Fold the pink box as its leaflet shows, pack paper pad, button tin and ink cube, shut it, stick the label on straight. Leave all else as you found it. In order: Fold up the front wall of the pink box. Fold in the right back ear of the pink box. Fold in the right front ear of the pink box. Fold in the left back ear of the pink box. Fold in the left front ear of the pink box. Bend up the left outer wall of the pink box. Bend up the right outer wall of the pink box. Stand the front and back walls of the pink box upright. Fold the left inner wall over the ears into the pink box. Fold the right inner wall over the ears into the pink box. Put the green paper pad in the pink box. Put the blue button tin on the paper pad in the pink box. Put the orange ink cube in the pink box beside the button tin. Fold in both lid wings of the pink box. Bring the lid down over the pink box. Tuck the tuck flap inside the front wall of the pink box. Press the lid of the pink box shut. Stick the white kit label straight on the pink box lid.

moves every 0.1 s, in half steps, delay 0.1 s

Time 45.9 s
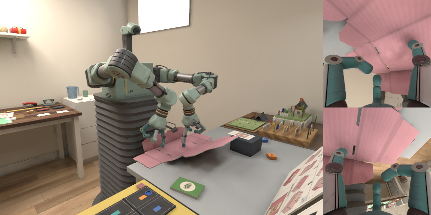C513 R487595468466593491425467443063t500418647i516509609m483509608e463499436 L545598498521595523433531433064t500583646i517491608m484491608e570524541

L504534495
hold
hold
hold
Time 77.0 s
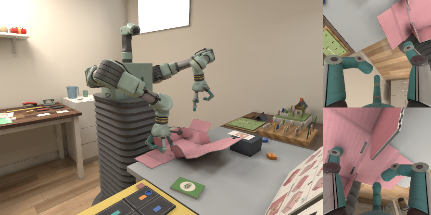C513 R499603460495600493430491429068t500411643i516509609m483509608e453509428 L561558532518597516431524432090t500576649i517491608m445468648e576487586

Lm495497500
Lm497498501
Lm496498500
Lm495497500
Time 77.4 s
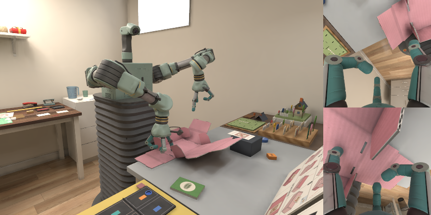C513 R499603460495600493430491429068t500411643i516509609m483509608e453509428 L561558532518597516431524432103t500585645i517491608m436463648e576487586

Lm495497499
Lm495497499
Lm496498499
Lm497498499
hold
Lt500500501
Lt500499501
hold
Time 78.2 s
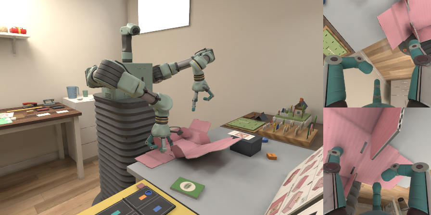C513 R499603460495600493430491429068t500411643i516509609m483509608e453509428 L561558532518597516431524432108t500586646i517491608m430459647e576487586

hold
Re533518516
Re521544507
Re509570499
Re503584499
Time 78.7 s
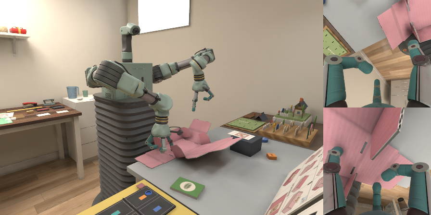C513 R499603460495600493430491429068t500411643i516509609m483509608e452510428 L561558532518597516431524432107t500584646i517491608m429459646e576487586

Re500590500
Re501594504
Re503594510
R494522500492504512500e502586511 L491502495500494500500
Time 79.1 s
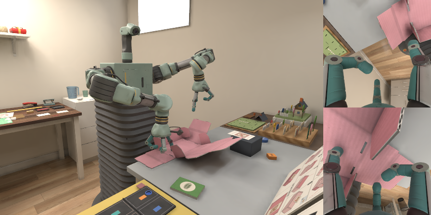C513 R499603460495600493430492429068t500411643i516509609m483509608e448523425 L561558532518597516431524432107t500584646i517491608m429459646e576487586

R492528499498506506500e493570508 L460518482500472500500
R490536499504508499500e478554501 L423532467499446502500
R488540498511510493500 L394544451501426503500
R488542498511510493500 L382552442501416503500
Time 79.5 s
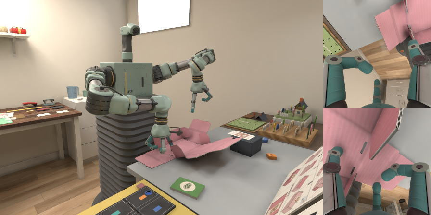C513 R499604460498600496429495430068t500411643i516509609m483509608e442534425 L556560530516597518439524425107t500584646i517491608m429459646e577488581

R490534499505508498500 L383558434501412503500
L391564430500412500500
R496520501495504507500 L399572425500412500500
L409578422500414500500
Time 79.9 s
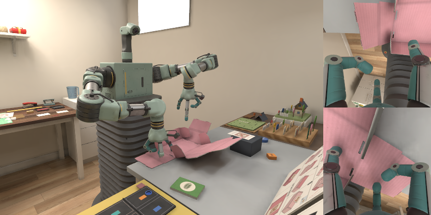C513 R498607460505600504427507432069t500409642i516509609m483509608e435539423 L538568520506597524478525406107t500584646i517491608m429459646e576498561

L423584424498424499500
L438588434497440501500
L459596452497462501500
L477598469
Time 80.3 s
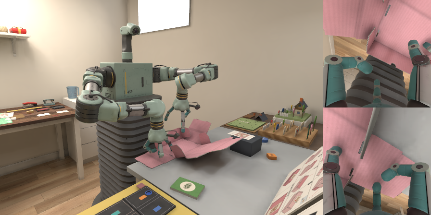C513 R498607460506600504427507432069t500409642i516509609m483509608e434539423 L525581508496597524518525405107t500584646i517491608m429459646e573513546

L489594482500492500500
R497510501 L493584489
R497484501 L498570495
R497452501 L499554497
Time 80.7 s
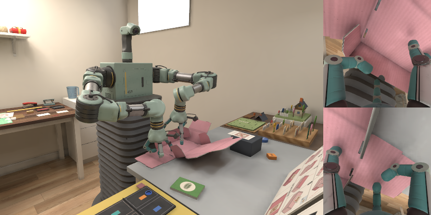C513 R498607460506600504427507432069t500409642i516509609m483509608e434539423 L522596504493597524527525407107t500584646i517491608m429459646e571524542

R492414499 L499532502
R480386495 Lt500506497
R453378488 L501526504508500503500t500511495
R424390480499502502500 Lt500512494
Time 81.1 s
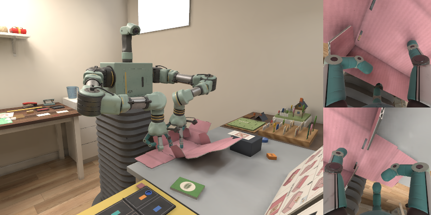C513 R497597460503600501426503433064t500418646i516509609m483509608e436532422 L521600503495598519527519406106t500583647i517491608m429459646e571527542

R395414474503504499500 Lt500510495
R375444469507510492500 Lt500506497
R368490465517520481500e295530494 Lt500499501
R368536460526532469500 Lt500492504
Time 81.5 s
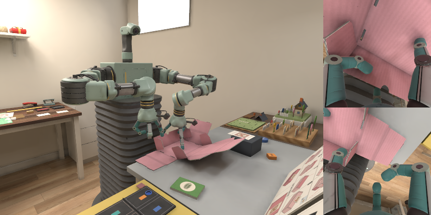C513 R483582456504600502425504434063t500418647i516509609m483509608e421522419 L522602503495598518528519406114t500595641i517491608m429459646e571528543

R371570457531540460500 Lt500481508
R373586456532544456500 Lt500478509
R378590460535546455500 Lt500473509
R388592463533546452500 Lt500470509
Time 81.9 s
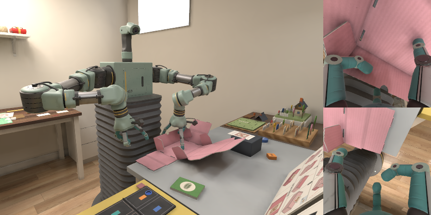C513 R464590450524596515417528451063t500418647i516509609m483509608e382531424 L522601502495598517528518406111t500591643i517491608m429459646e571528543

R410600473533546454500 Lt500475509
R437614487528546455500 Lt500483507
R472628501525542460500 Lt500489506
R501632515521536465500 L499516516t500490505
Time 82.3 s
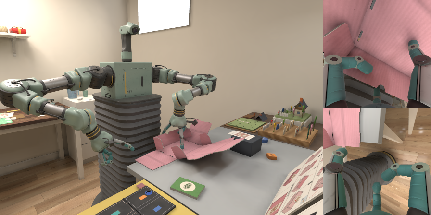C513 R449608446554581523420558483063t500418647i516509609m483509608e355528439 L522601501495599516528517405108t500585646i517491608m429459646e571528543

R528612529514528473500 Lt500494503
R546580539508520482500 Lt500496502
R554534544506510489500 Lt500498501
R556490541502502494500e524534491 Lt500498500
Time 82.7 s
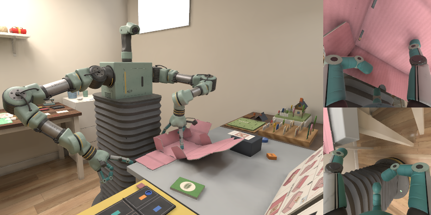C513 R452624449567571520427569499063t500418647i516509609m483509608e359537438 L522601502495598517528518406109t500588645i517491608m429459646e571528543

R545446524498492499500e515498488 Lt500499499
R537410509495482502500e510466482 Lt500499498
R537386498494468506500e512454479 Lt500493501
R547372499490454509500 Lt500490504
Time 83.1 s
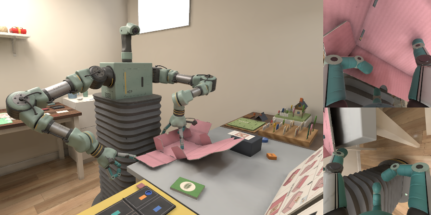C513 R459620454568570522429570497063t500419647i516509609m483509608e361539437 L521602503495598517528518406112t500592642i517491608m429459646e571528543

R566370512487446512500 Lt500489507
R584376525482444515500
R599394537479446518500 Lt500489507
R609416544473452522500 Lt500489506
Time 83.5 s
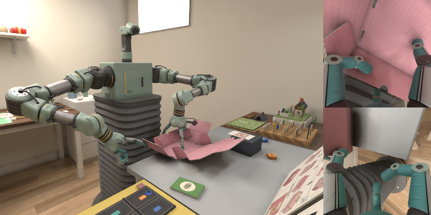C513 R467602455557575533428565475062t500420647i516509609m483509608e368535431 L522601502495598517528518406111t500591643i517491608m429459646e571528543

R614440555470460526500e699494438 Lt500488506
R611458558469468527500 Lt500486507
R580476545476480519500 Lt500485507
Lt500485506
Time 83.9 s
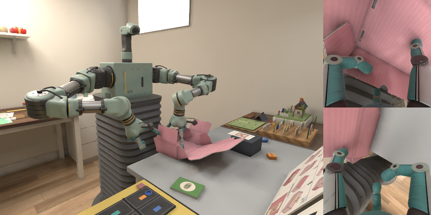C513 R484591462539586533430551450062t500420647i516509609m483509608e395535421 L522601502495598517528518406111t500589645i517491608m429459646e571528543

R517494512 Lt500494502
Lt500501498
Lt500501497
Lt500496500
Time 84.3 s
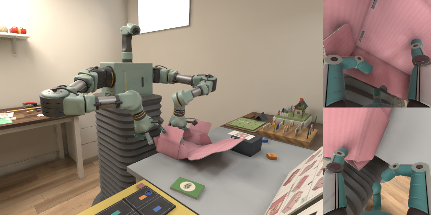C513 R489590465533590529430544444062t500420647i516509609m483509608e406534420 L522601502495598517528518406111t500590643i517491608m429459646e571528543

R497496497 Lt500491504
R479488480 Lt500488507
R459474460 Lt500489507
R442460446 Lt500489507
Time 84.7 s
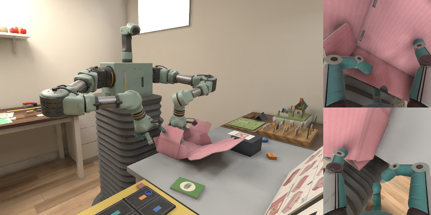C513 R489589464533590529430544444063t500419647i516509609m483509608e405533420 L522602502495598518528518406112t500591642i517491608m429459646e571528543

R436446440499500502500 Lt500489506
R441432445494498506500 Lt500488506
R453424454489498513500 Lt500486507
R470428471480496521500 Lt500484507
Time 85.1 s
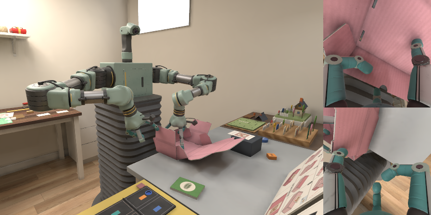C513 R479581454532590528430543443063t500419647i516509609m483509608e391525421 L522601502495598517528518406111t500590644i517491608m429459646e571528543

R486436485474496527500 Lt500483507
R500444494470494532500 Lt500490504
R506448500467494533500 Lt500494501
R512450502467494535500 Lt500497500
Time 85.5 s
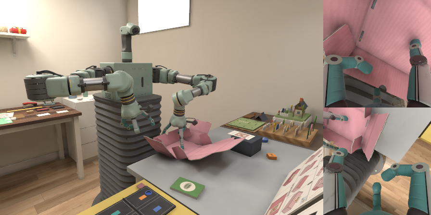C513 R475572451521596518427528438063t500419647i516509609m483509608e397518419 L522601502495598517528517406110t500588645i517491608m429459646e571528543

R513454505467494535500 Lt500494501
R514454507467496535500 Lt500491503
R516456508465496534500 Lt500489506
R518454508465496532500
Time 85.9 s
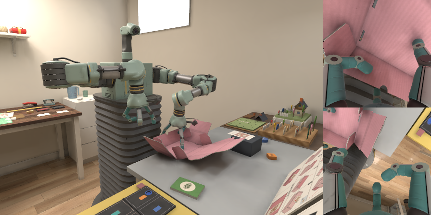C513 R477564451500600499426499432063t500419647i516509609m483509608e417504419 L522602502495598517528518406111t500591642i517491608m429459646e571528543

R518458510468496531500
R514470509478496522500 Lt500489506
hold
Lt500488506
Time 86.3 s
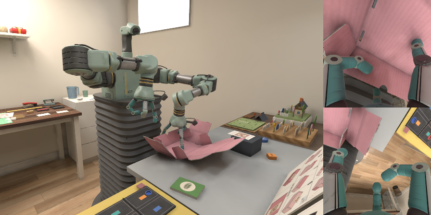C513 R479559451485598485429479433063t500419647i516509609m483509608e429496423 L522601502495598517528518406111t500590644i517491608m429459646e571528543

R500496500 Lt500486507
Lt500485507
Lt500484506
Lt500495502
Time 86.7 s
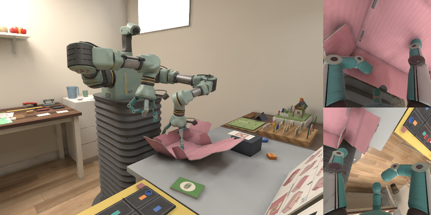C513 R479558451484597483430476433063t500419647i516509609m483509608e431494423 L522601502495598517528518405110t500589645i517491608m429459646e571528543

Lt500501498
R501498504 Lt500500498
R502498505 Lt500496500
Lt500490504
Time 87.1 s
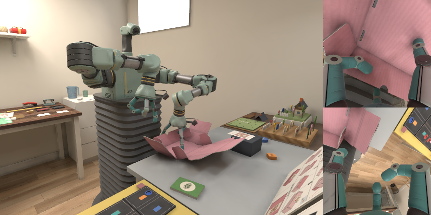C513 R479558452484597483430476433063t500419647i516509609m483509608e431494423 L522602503495598517527518406113t500592642i517491608m429459646e571528543

Lt500486508
Lt500489507
R499498502 Lt500489507
Lt500489506
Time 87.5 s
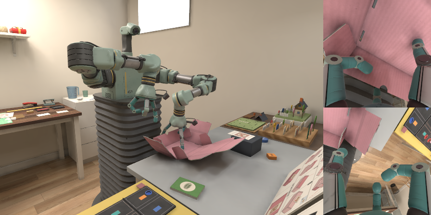C513 R479558452484597483430476433063t500419647i516509609m483509608e431494423 L522601502495598517527518406111t500591643i517491608m429459646e571528543

Lm501501500
Lt500494503m505503501
Lt500495502m517510505
Lm517510505
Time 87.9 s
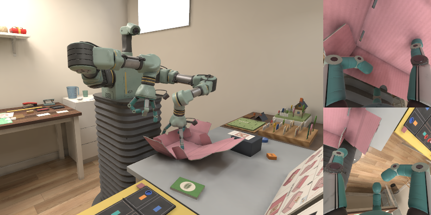C513 R479558452484597483430476433063t500419647i516509609m483509608e431494423 L522601502495598517528518406109t500591644i517491608m433461647e571528543

Lt500491503m517510504
Lt500488504m517510502
Lt500485506m517510501
Lt500484507m517510500
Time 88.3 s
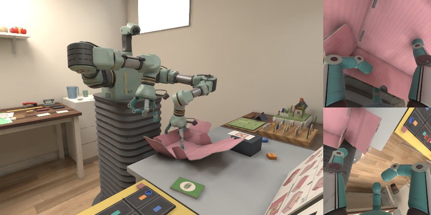C513 R479558452484597483430476433063t500419647i516509609m483509608e431494423 L522602502495598517527518406090t500590643i517491608m457475652e571528543

Lt500488507m517510498
Lm517510497
Lm516510496
Lt500490505m516509495
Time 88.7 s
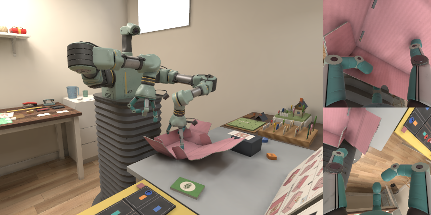C513 R479558452484597483430476433063t500419647i516509609m483509608e431494423 L522601502495598517528518406076t500589645i517491608m474485650e571528543

Lm516509494
Lt500490504m514508494
Lt500491503
Lt500495501
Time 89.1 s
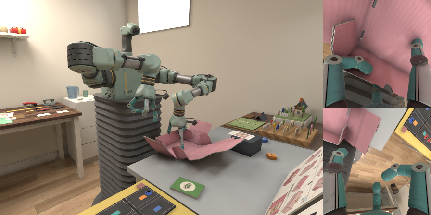C513 R479558452484597483430476433063t500419647i516509609m483509608e431494423 L521601502495598517528518406068t500591644i517491608m486492647e571528543

Lt500491502
hold
Ri502501505m499501505
Ri510506523m490506523
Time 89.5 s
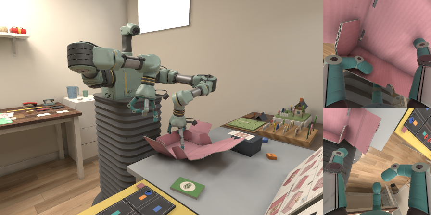C513 R479558452484597483430476433063t500419647i516509609m483509608e431494423 L521602502495598517528518406068t500592641i517491608m488493646e571528543

Ri532518537m469519538
Ri546526532m454527532
Ri541523515m459524515
hold
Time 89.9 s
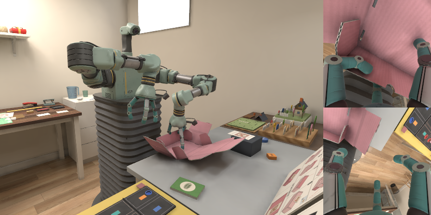C513 R479558452484597483430476433119t500418647i553530648m447530648e431494423 L521602502495598517528518406068t500592641i517491608m488493646e571528543

Ri512507498m488507498
hold
Rt500501500i502502500m498501500
Rt500504501i512507494m507496502
Rt500524506i516509490m517490505
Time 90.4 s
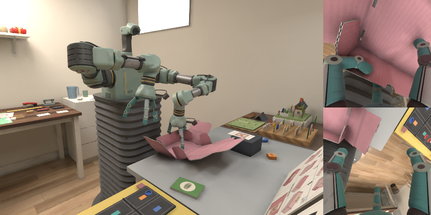C513 R479558452484597483430476433142t500419647i571541647m430541647e431494423 L521602502495598517528518406068t500592641i517491608m488493646e571528543

Rt500523506i516509490m517490505
Rt500519504i513508490m517490503
Rt500510501i511506491m515491502
Rt500506500i507504493m512493500
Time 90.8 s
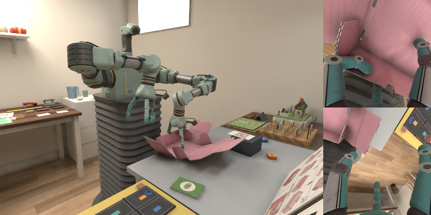C513 R479558452484597483430476433131t500442653i588551637m447530652e431494423 L521602502495598517528518406068t500592641i517491608m488493646e571528543

Rt500505499m509495499
Rt500505499m507496499
Rt500506499m506496498
Rt500507499m506497498
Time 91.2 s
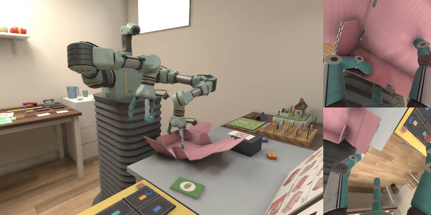C513 R479558452484597483430476433121t500450652i594554630m460523651e431494423 L521602502495598517528518406068t500592641i517491608m488493646e571528543

Rt500507499m505497498
Rt500506498m505497497
Rt500505498m505497497
Rt500505498
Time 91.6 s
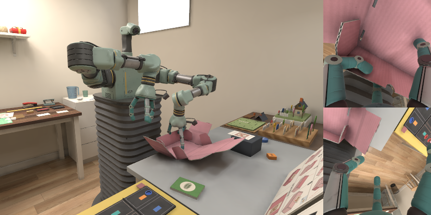C513 R479558452484597483430476433109t500459650i595554630m468518648e431494423 L521602502495598517528518406068t500592641i517491608m488493646e571528543

Rt500506497
R511500500499522502500
R527502495499554502500t500503498
R544506490499586504500
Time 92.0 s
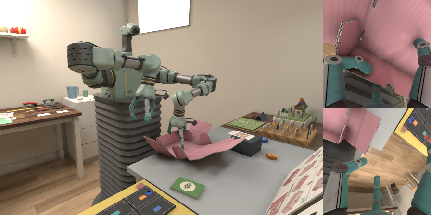C513 R479558452483597483429476434103t500465647i595554630m471517647e432494423 L521602502495598517528518406068t500592641i517491608m488493646e571528543

R555508487499602504500
R558508486499610504500
R558508486497612503500
R556506486497614503500
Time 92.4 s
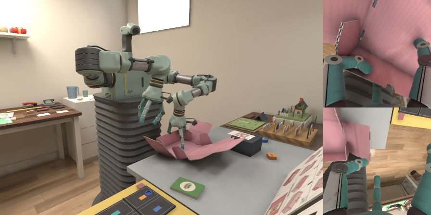C513 R487559450475597493407474475102t500466646i595554630m471517647e438498424 L521602502495598517528518406068t500592641i517491608m488493646e571528543

R556506486496612505500
R554508485499612504500
R554508485499612504500
R554508485499614504500
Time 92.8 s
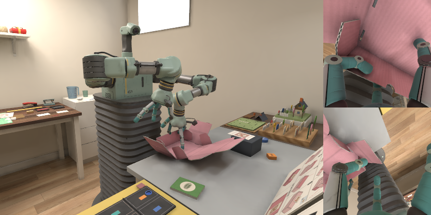C513 R495561448473596508410472533102t500466646i595554630m471517647e444504425 L521602502495598517528518406068t500592641i517491608m488493646e571528543

R554508485499614504500e516554501
R553508487499614504500e516556501
R553508487499612504500e514556503 Le493508489
R553506487496612505500e510552501
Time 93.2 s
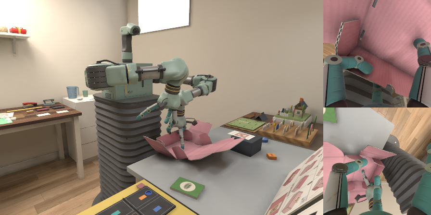C513 R504562446481596522446471579102t500466646i595554630m471517647e446512425 L521602502495598517528518406067t500592641i517491608m488493646e571528543

R551508486496612505500
R550514490498608506500
R546526495499598504500
R538554507501574504500
